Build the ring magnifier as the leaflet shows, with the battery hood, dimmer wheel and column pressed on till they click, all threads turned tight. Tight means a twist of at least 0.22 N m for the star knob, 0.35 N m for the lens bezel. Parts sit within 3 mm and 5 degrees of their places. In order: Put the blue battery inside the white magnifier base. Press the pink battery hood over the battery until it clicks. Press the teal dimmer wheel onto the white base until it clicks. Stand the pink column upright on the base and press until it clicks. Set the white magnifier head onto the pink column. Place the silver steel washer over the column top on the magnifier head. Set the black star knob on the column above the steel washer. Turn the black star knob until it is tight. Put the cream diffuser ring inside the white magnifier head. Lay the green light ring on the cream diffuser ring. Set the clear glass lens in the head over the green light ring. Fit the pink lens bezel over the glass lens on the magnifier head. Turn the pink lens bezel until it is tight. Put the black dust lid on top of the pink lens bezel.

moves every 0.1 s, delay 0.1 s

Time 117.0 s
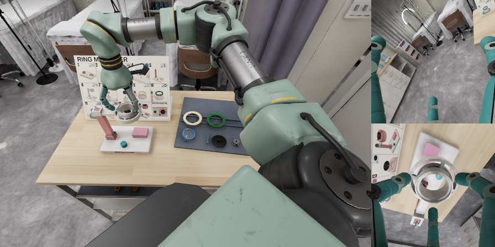C548 R450597362498600500484499401075t500454647i539523647m461522647e521534358 L372574201459510591590519538142t500582647i571459647m429459647e450611132 E460549

R564481496508512507500
R576492495511515509500t500504500i496498500m504498500
R581504495512518509500t500512500i490494500m511494500
R583509494511520509500t500512500i490494500
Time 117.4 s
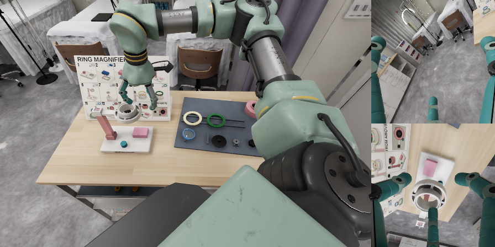C548 R475593361489598514465509407062t500462647i534520647m467519647e548534360 L372574201459509591590519538142t500582647i571459647m429459647e449611132 E460549

R582514494507521506500t500513500i489494500m511494500
R582516494504522503500t500503499i496498499m504498499
R581519494500523500500t500512497i485491495m515491495
R581521494499524499500t500504500i495497500m504498500
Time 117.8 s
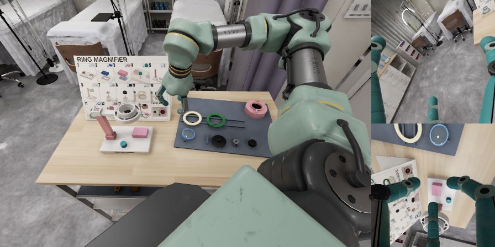C548 R499598360489597521445512418042t500470646i525515646m475514646e576540354 L372574201459509591590519538142t500582647i571459647m429459647e449611132 E460549

R580523495498524499500t500510497i489493496m511494496
R580526495497524498500t500499501i503501502m497502502
R578530495494523498500t500498501
R576533496490522497500
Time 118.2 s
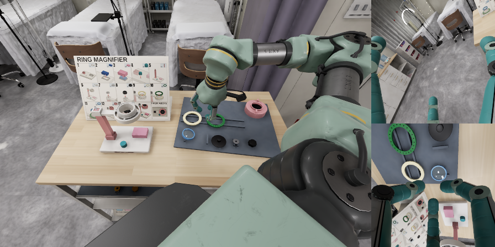C548 R529608358496598519422509438035t500474646i522512646m478513646e598548340 L372573201459509591590519538142t500582647i571459647m429459647e449611132 E460549

R573538496487521498500m498501501
R568542497485518499500
R558545497487515500500e528513463
R545544498490512500500
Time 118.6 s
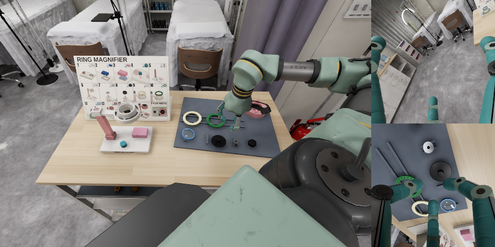C548 R551623357500600503411501455037t500474646i523513646m477513647e612553325 L372574202459509591590519538142t500582647i571459647m429459647e449611132 E460549

R528539498495508500500
R515531499
R506519498
R502508499500501500500
